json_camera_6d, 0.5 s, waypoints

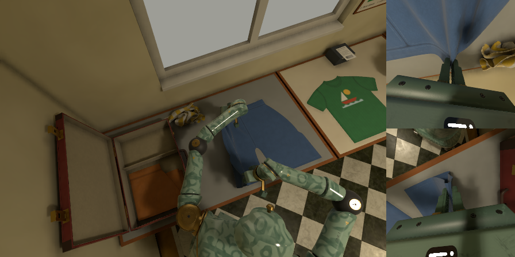R 267 259 933, -21 45 86, -96 7 -27, 10. L 197 -98 1157, -18 3 98, -98 -2 -18, 6. Base. Camera 1110, -7 -41 -91
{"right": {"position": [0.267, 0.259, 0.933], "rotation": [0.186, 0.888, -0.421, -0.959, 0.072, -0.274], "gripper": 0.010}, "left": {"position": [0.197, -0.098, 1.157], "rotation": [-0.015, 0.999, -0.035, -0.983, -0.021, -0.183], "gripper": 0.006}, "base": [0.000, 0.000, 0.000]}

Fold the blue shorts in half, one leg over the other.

{"right": {"position": [0.267, 0.259, 0.933], "rotation": [0.185, 0.888, -0.422, -0.959, 0.070, -0.274], "gripper": 0.005}, "left": {"position": [0.197, -0.098, 1.157], "rotation": [-0.015, 0.999, -0.034, -0.983, -0.021, -0.183], "gripper": 0.007}, "base": [0.018, -0.030, 0.024]}
